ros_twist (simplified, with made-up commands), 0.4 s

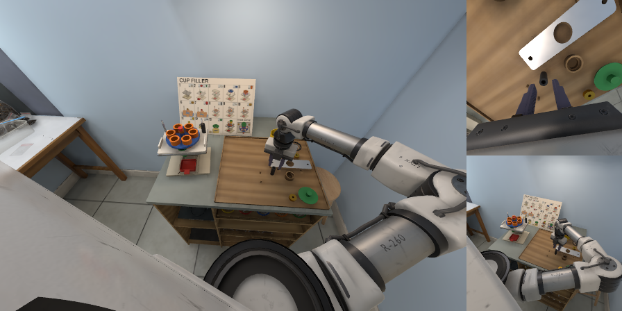R 698 41 879, 0 0 -100, -4 -100 0, 32. Base. Camera 242 33 1400, 61 28 -74, 41 -91 0

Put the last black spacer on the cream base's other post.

twist: {linear: {x: 0.002, y: 0.001, z: -0.033}, angular: {x: 0.00, y: 0.00, z: 0.00}}
gripper: {position: 0.032}
cmd_vel: {linear: {x: 0.000, y: 0.000}, angular: {z: 0.000}}
